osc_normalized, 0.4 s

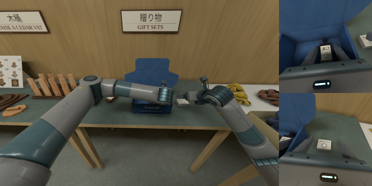R 693 -260 923, 81 9 -57, 11 -99 0, 103. L 684 -61 868, 72 5 -69, 7 -100 0, 69. Base. Head 6 33. Camera 144 7 1291, 83 8 -55, 10 -100 0

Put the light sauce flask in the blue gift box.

[0.000, 0.000, 0.000, 0.000, 0.000, 0.000, -0.61, -0.050, 0.048, 0.376, 0.003, -0.014, -0.013, -0.32, 0.000, 0.000, 0.000, 0.000, 0.000]
